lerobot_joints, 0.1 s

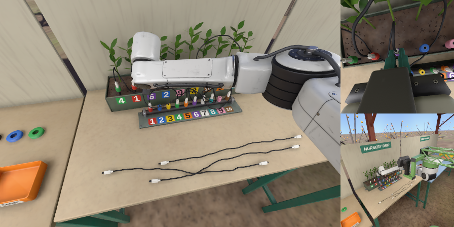R joints 21 83 -99 86 49 -68 76, 1033 163 164, 58 0 -82, -1 -100 0, 11. Torso joints 459. Base. Head -12 50. Camera 518 179 536, 63 -13 -77, -21 -98 0
{"j1.pos": 21.4, "j2.pos": 83.5, "j3.pos": -99.5, "j4.pos": 86.2, "j5.pos": 49.3, "j6.pos": -68.3, "j7.pos": 76.0, "grip.pos": 12, "t1.pos": 458.8, "forward.pos": 0.0, "left.pos": 0.0, "turn_left.pos": 0.0, "pan.pos": -11.9, "tilt.pos": 50.0}

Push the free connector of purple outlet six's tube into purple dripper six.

{"j1.pos": 21.8, "j2.pos": 82.7, "j3.pos": -100.0, "j4.pos": 86.6, "j5.pos": 47.5, "j6.pos": -67.8, "j7.pos": 76.9, "grip.pos": 0, "t1.pos": 458.8, "forward.pos": 0.1, "left.pos": 0.0, "turn_left.pos": 0.0, "pan.pos": -11.9, "tilt.pos": 50.0}
